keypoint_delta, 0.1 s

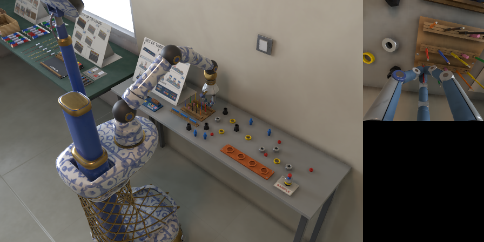R 114 1261 1591, 0 100 -1, -42 1 91, 0, tips 0 -7 147, 6 3 147, -7 4 147. Base. Camera 2099, -3 66 75, 100 4 0

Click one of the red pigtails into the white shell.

R500500500t500509495i489494492m511494493
